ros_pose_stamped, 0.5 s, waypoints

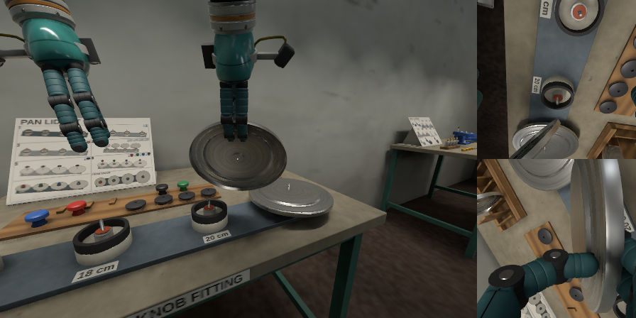R 505 -175 250, 46 -25 -85, -74 42 -53, 0, tips 0 21 122, 12 32 148, -12 32 149. L 542 59 235, 1 -20 -98, 99 13 -1, 126, tips 0 75 145, 12 -74 147, -12 -74 147. Base. Head -24 14. Camera 193 -38 262, 89 -39 -24, -40 -92 0
right_pose: {position: {x: 0.5050, y: -0.1747, z: 0.2499}, orientation: {x: -0.485, y: 0.830, z: -0.235, w: 0.142}}
right_gripper: {position: 0.0000}
right_thumb: {thumb_x: 0.0000, thumb_y: 0.0208, thumb_z: 0.1221}
right_index: {index_x: 0.0115, index_y: 0.0320, index_z: 0.1484}
right_middle: {middle_x: -0.0115, middle_y: 0.0323, middle_z: 0.1486}
left_pose: {position: {x: 0.5416, y: 0.0590, z: 0.2349}, orientation: {x: 0.655, y: 0.749, z: -0.072, w: 0.072}}
left_gripper: {position: 0.1261}
left_thumb: {thumb_x: 0.0000, thumb_y: 0.0749, thumb_z: 0.1454}
left_index: {index_x: 0.0115, index_y: -0.0737, index_z: 0.1469}
left_middle: {middle_x: -0.0115, middle_y: -0.0742, middle_z: 0.1467}
base: {forward: 0.0000, left: 0.0000, turn_left: 0.000}
head: {pan: -0.415, tilt: 0.241}

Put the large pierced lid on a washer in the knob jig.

right_pose: {position: {x: 0.5020, y: -0.1624, z: 0.2307}, orientation: {x: -0.574, y: 0.723, z: -0.296, w: 0.244}}
right_thumb: {thumb_x: 0.0000, thumb_y: 0.0304, thumb_z: 0.1094}
right_index: {index_x: 0.0115, index_y: 0.0162, index_z: 0.1454}
right_middle: {middle_x: -0.0115, middle_y: 0.0172, middle_z: 0.1461}
left_pose: {position: {x: 0.5414, y: 0.0590, z: 0.2350}, orientation: {x: 0.655, y: 0.749, z: -0.072, w: 0.072}}
left_thumb: {thumb_x: 0.0000, thumb_y: 0.0754, thumb_z: 0.1455}
left_index: {index_x: 0.0115, index_y: -0.0736, index_z: 0.1470}
left_middle: {middle_x: -0.0115, middle_y: -0.0739, middle_z: 0.1464}
head: {pan: -0.414, tilt: 0.241}
